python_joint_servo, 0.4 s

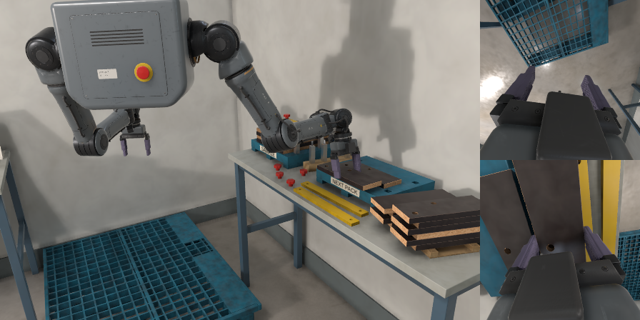R joints 5 26 29 72 41 -99 75, 304 -668 945, -23 -13 -97, -50 87 0, 88. L joints 17 -1 -5 86 3 -102 2, 525 214 977, 0 0 -100, 0 -100 0, 94. Torso joints 612. Base. Camera -1071 -361 1501, 94 7 -34, 6 -100 -5
right.servo_j([0.096, 0.446, 0.502, 1.258, 0.707, -1.727, 1.313])
right.gripper.move(0.088)
left.servo_j([0.288, -0.012, -0.083, 1.498, 0.055, -1.786, 0.028])
left.gripper.move(0.094)
torso.move(0.612)
base.move(0.000, 0.000, 0.000)

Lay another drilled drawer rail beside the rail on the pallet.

right.servo_j([0.133, 0.436, 0.517, 1.192, 0.691, -1.671, 1.308])
right.gripper.move(0.078)
left.servo_j([0.289, -0.013, -0.083, 1.496, 0.056, -1.786, 0.029])
